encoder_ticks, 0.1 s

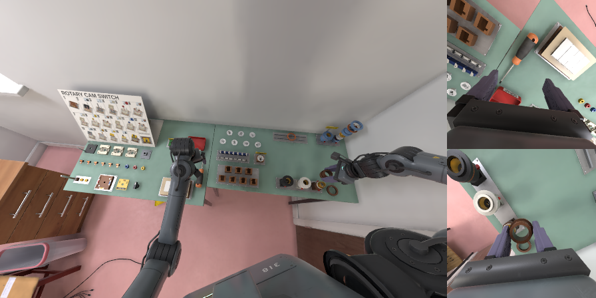R joints 37 109 -89 116 -31 0 -127, 202 -543 114, 12 11 -99, 67 -75 0, 46. L joints 15 -4 -29 96 11 -111 19, 461 46 126, 0 0 -100, 0 100 0, 94. Torso joints 592. Base. Camera 215 -19 821, 37 -13 -92, -33 -94 0
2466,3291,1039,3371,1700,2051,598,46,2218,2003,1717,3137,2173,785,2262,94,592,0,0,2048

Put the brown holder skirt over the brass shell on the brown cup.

2428,3311,1045,3405,1702,2054,416,36,2219,2003,1717,3137,2173,785,2263,94,592,0,0,2048
